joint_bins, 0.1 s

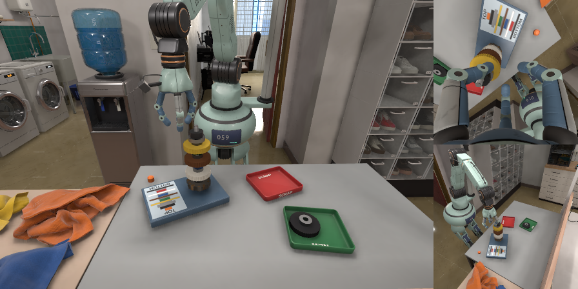R joints 20 16 95 3 60 144, 453 -162 243, 1 0 -100, -97 -25 0, 48, tips 0 -32 147, 28 16 147, -27 16 146. Torso joints 262. Base. Camera 1043 -61 480, -89 1 -46, 1 100 0

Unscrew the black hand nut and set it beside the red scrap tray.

124 126 126 128 131 148 86 128 128 128 128 128 128 128 128 128 128 128 128 128
